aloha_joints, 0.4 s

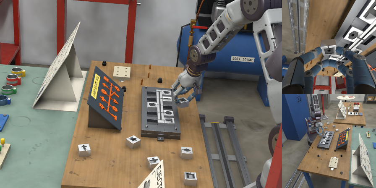R joints 11 32 111 -6 14 -81, 894 -122 93, 39 -10 -91, 25 97 0, 34, tips 19 -25 146, 18 25 147, -18 6 141, -18 -5 141. Torso joints 396. Base. Camera -302 1106 967, 68 -57 -46, -61 -79 8
[0.189, 0.551, 1.933, -0.106, 0.242, -1.406, 0.27, 0.019, -0.025, 0.146, 0.018, 0.025, 0.147, -0.018, 0.006, 0.141, -0.018, -0.005, 0.141, 0.396, 0.000, 0.000, 0.000]

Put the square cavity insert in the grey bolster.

[0.213, 0.650, 1.707, 0.322, 0.414, -2.155, 0.15, 0.019, -0.005, 0.139, 0.018, -0.004, 0.135, -0.018, -0.003, 0.136, -0.018, 0.004, 0.137, 0.396, 0.000, 0.000, 0.000]
